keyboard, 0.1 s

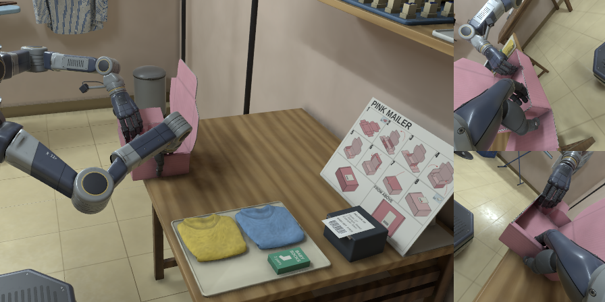R -172 790 1266, -1 100 -1, -43 0 90, 3, tips 18 45 123, 21 64 124, 4 63 124, -13 62 120, -27 62 109. L -308 764 1473, 19 98 8, -42 1 91, 43, tips 15 -18 124, 21 -76 125, 4 -76 125, -13 -76 122, -27 -78 109. Base. Camera 1596, 3 49 87, 100 -5 0

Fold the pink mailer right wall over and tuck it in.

R> x3 L> d1 r1 x1
